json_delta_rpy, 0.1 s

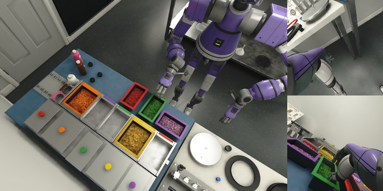R 473 -169 965, 56 -5 -83, 82 -7 56, 30, tips 15 25 124, 24 69 125, 6 69 125, -10 40 66. L 273 279 750, -25 0 -97, -97 1 25, 96, tips 15 12 123, 21 -106 124, 4 -106 125, -13 -107 122. Base. Camera 956 -60 1894, -41 -19 -89, -48 88 3

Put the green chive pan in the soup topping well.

{"right": {"position": {"x": -4.8, "y": 0.2, "z": -6.5}, "rotation": {"roll": 0.0, "pitch": -0.1, "yaw": -0.3}}}
